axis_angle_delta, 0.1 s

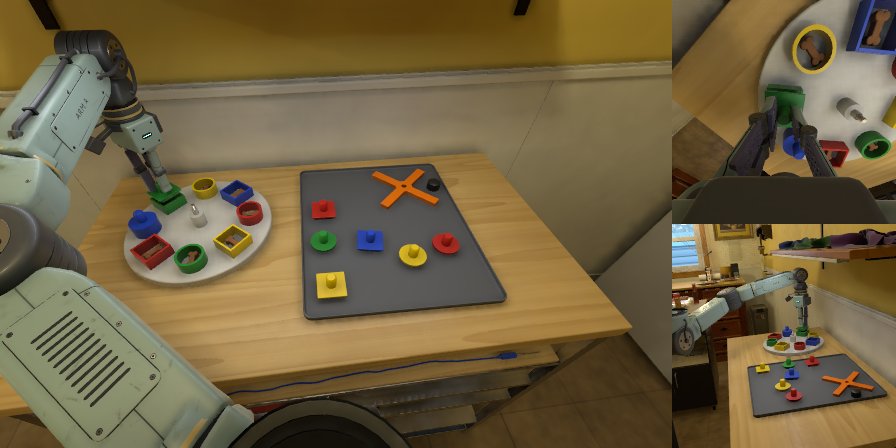R 795 298 951, 0 0 -100, -61 -80 1, 17. Base. Head -7 45. Camera 236 -10 1348, 70 -9 -71, -13 -99 0

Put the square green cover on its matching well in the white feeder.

position: 0.0 0.0 -0.2; rotation: 0.95 -0.19 0.24 0.1; gripper: 1.5
